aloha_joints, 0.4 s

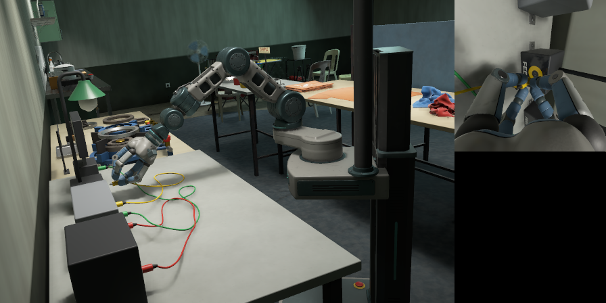R joints 42 -74 39 93 -2 -3 43, 716 241 71, 64 45 -62, 76 -33 56, 13, tips 0 -20 157, 12 0 153, 0 12 153, -18 0 156. Torso joints 541. Base. Camera 61 1387 502, 23 -93 -29, -97 -21 -10
[0.727, -1.289, 0.676, 1.615, -0.042, -0.057, 0.752, 0.08, 0.000, -0.020, 0.157, 0.012, 0.000, 0.153, 0.000, 0.012, 0.153, -0.018, 0.000, 0.156, 0.541, 0.000, 0.000, 0.000]

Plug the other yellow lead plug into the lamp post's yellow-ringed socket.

[0.684, -1.252, 0.711, 1.562, -0.035, -0.041, 0.757, 0.00, 0.000, -0.012, 0.153, 0.006, 0.000, 0.150, 0.000, 0.006, 0.150, -0.006, 0.000, 0.151, 0.541, 0.000, 0.000, 0.000]
